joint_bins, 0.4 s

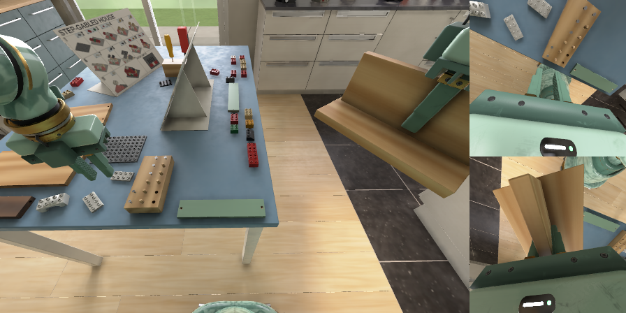R joints 154 59 -114 117 -101 122 -21, 406 -281 310, 0 -1 -100, -56 83 -1, 15. L joints 119 68 -95 130 138 -114 115, 400 279 181, 1 0 -100, 25 -97 0, 22. Torso joints 232. Base. Head 0 50. Camera 191 0 481, 64 0 -77, 0 -100 0

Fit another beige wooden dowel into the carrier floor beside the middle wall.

128 128 128 128 128 128 128 0 128 128 128 128 128 128 128 51 128 136 132 128 128 128
